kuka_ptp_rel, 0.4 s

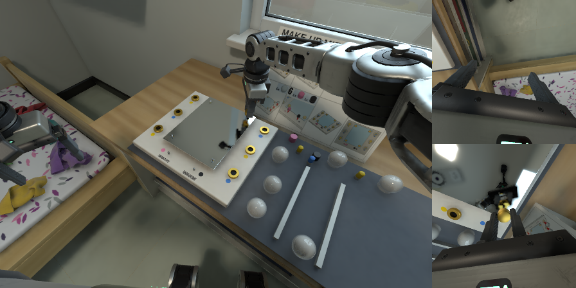R joints 84 0 -105 33 99 -77 -65, 592 -66 87, 0 0 -100, 99 14 0, 25. L joints 111 95 -117 126 -95 87 70, 300 385 156, 0 0 -100, -61 79 0, 104. Torso joints 402. Base. Head 5 52. Camera 115 6 508, 61 5 -79, 8 -100 0

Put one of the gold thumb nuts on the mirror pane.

R: PTP_REL {A1 -2.50, A2 -1.84, A3 0.23, A4 -4.06, A5 -0.76, A6 1.25, A7 -1.91}
R: GRIP(0.4)
L: PTP_REL {A1 -0.03, A2 -0.14, A3 -0.06, A4 -0.12, A5 0.02, A6 -0.08, A7 0.01}
